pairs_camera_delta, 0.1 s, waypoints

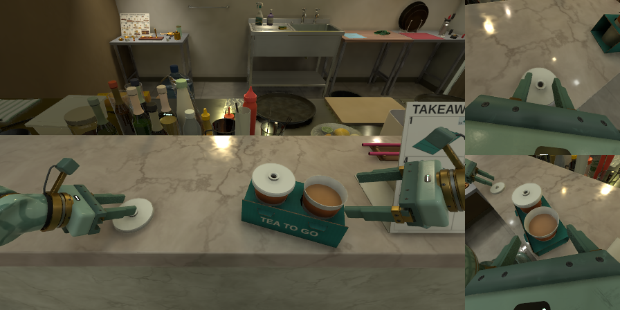R 245 74 423, -65 17 74, 57 -53 62, 93. L -254 116 513, 51 12 85, 75 42 -51, 42. Base. Head 0 40. Camera 469, 0 -77 -64

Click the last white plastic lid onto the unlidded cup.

R: position x=+0 y=+0 z=+1 rotation rx=-0.3 ry=-0.1 rz=+0.1 | L: position x=+0 y=+8 z=+13 rotation rx=+0.0 ry=+0.0 rz=+0.0 grip=+2 | base forward=+0 left=+0 turn_left=+0.0 | head pan=+0.2 tilt=+0.1
